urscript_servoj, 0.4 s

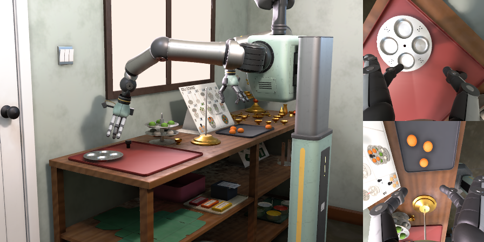R joints 127 59 -133 107 -75 15 -47, 489 -384 199, -1 0 -100, -100 0 1, 69, tips 0 -44 145, 23 101 131, 0 43 147, -23 101 131. L joints 99 31 -121 67 -63 3 -109, 699 332 108, 22 13 -97, 55 -84 1, 85, tips 0 52 145, 23 -97 134, 0 -51 146, -23 -102 129. Torso joints 732. Base. Camera -721 1886 532, 55 -82 -17, -83 -56 0
servoj([2.2177, 1.0246, -2.3131, 1.8718, -1.3160, 0.2577, -0.8177]) # right
rq_move(116) # right
set_thumb([0.000, -0.044, 0.145]) # right
set_index([0.023, 0.101, 0.131]) # right
set_middle([0.000, 0.043, 0.147]) # right
set_ring([-0.023, 0.101, 0.131]) # right
servoj([1.7294, 0.5492, -2.1172, 1.1679, -1.0917, 0.0610, -1.9021]) # left
rq_move(83) # left
set_thumb([0.000, 0.052, 0.145]) # left
set_index([0.023, -0.097, 0.134]) # left
set_middle([0.000, -0.051, 0.146]) # left
set_ring([-0.023, -0.102, 0.129]) # left
set_torso([0.732])
set_base([0.000, 0.000, 0.0000])

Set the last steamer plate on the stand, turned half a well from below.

rq_move(115) # right
set_index([0.023, 0.104, 0.128]) # right
set_ring([-0.023, 0.103, 0.129]) # right
servoj([1.6247, 0.5554, -2.1602, 0.9122, -1.0154, 0.1523, -2.0076]) # left
rq_move(82) # left
set_thumb([0.000, 0.053, 0.145]) # left
set_index([0.023, -0.101, 0.131]) # left
set_ring([-0.023, -0.103, 0.129]) # left
set_base([0.000, 0.000, 0.0004])
